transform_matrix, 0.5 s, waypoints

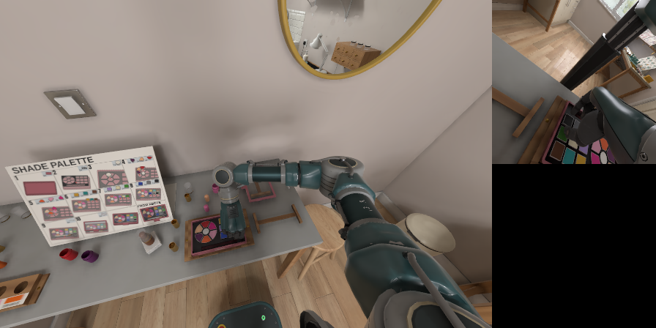R 368 -44 40, 0 1 -100, -100 -1 -1, 14, tips 15 25 124, 15 65 126, 7 44 71, -10 40 63, -22 40 57. Base. Camera 132 -20 628, 68 -15 -72, -22 -98 0
matrix: 0.008 -1.000 0.005 0.368 -1.000 -0.008 0.014 -0.044 -0.014 -0.005 -1.000 0.040; gripper: 0.014; thumb: 0.015 0.025 0.124; index: 0.015 0.065 0.126; middle: 0.007 0.044 0.071; ring: -0.010 0.040 0.063; little: -0.022 0.040 0.057
base: 0.000 0.000 0.000

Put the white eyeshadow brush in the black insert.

matrix: 0.008 -1.000 0.005 0.369 -1.000 -0.008 0.014 -0.044 -0.014 -0.005 -1.000 0.045; gripper: 0.016; index: 0.015 0.068 0.126; middle: 0.007 0.044 0.074; ring: -0.009 0.040 0.066; little: -0.022 0.040 0.059
